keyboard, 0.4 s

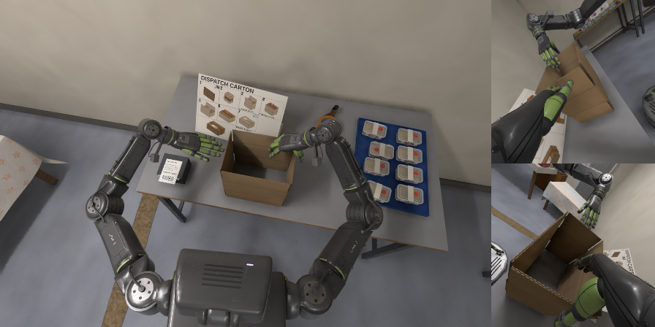R 153 908 462, 0 100 0, -98 0 22, 96, tips 15 -12 123, 21 106 124, 4 107 125, -13 107 122, -28 103 103. L -196 940 482, 14 99 -1, -99 14 0, 28, tips 55 -104 74, 26 -140 101, 5 -153 102, -18 -145 97, -39 -120 89. Base. Camera 1977, 0 90 43, 100 0 0

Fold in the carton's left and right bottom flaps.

R> a45 f5 w8 L> d38 f2 s5 j5
